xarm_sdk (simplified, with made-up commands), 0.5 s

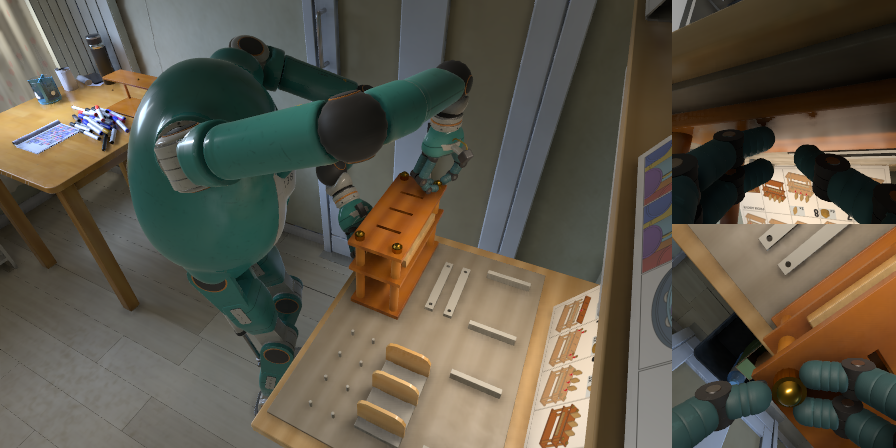R 483 -104 187, 1 1 -100, -87 -49 -1, 13, tips 0 -16 130, 12 17 131, -12 12 131. L 360 -184 43, 47 -64 -61, 80 60 0, 12, tips 0 15 145, 12 -14 147, -12 -14 147. Base. Camera 323 -867 753, -6 75 -66, 100 4 -5
right.set_servo_cartesian([482.6, -103.7, 187.5, -179.5, 0.3, -60.6])
right.set_gripper_position(89)
right.move_thumb(0.0, -15.7, 129.7)
right.move_index(11.5, 16.7, 130.9)
right.move_middle(-11.5, 12.4, 130.7)
left.set_servo_cartesian([359.9, -184.2, 42.8, -179.9, 52.4, 126.6])
left.set_gripper_position(81)
left.move_thumb(0.0, 15.1, 145.3)
left.move_index(11.5, -14.0, 146.6)
left.move_middle(-11.5, -13.9, 146.8)
base.move(0.0, 0.0, 0.0)

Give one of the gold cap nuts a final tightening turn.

right.set_servo_cartesian([485.3, -105.0, 187.0, -179.7, 0.7, -102.5])
right.set_gripper_position(0)
right.move_thumb(0.0, -1.2, 119.8)
right.move_index(11.5, 0.7, 122.7)
right.move_middle(-11.5, 0.8, 123.9)
left.set_servo_cartesian([359.5, -184.8, 38.8, -179.9, 52.1, 126.6])
left.set_gripper_position(112)
left.move_thumb(0.0, 15.0, 145.1)
left.move_index(11.5, -21.4, 149.5)
left.move_middle(-11.5, -14.2, 146.9)
base.move(-0.1, 0.0, 0.0)
